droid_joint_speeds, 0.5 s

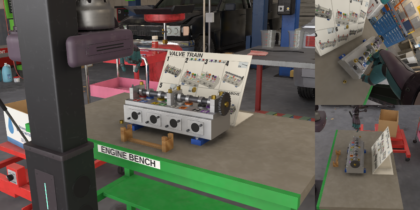R joints -72 64 -45 98 12 53 103, 429 173 227, -13 -4 -99, 26 -97 0, 23, tips 15 20 124, 15 73 125, 7 44 74, -10 40 66, -21 39 60. Torso joints 907. Base. Camera -735 -825 499, 77 57 -27, 59 -81 -3

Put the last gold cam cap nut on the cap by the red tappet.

[-0.38, 0.16, 0.05, 0.47, -0.61, -1.27, -0.66, 0.76, 0.000, 0.000, 0.000, 0.000, 0.000, 0.000, 0.000, 0.000, 0.000, 0.000, 0.000, 0.000, 0.000, 0.000, 0.000, 0.000, 0.000, 0.000, 0.000]
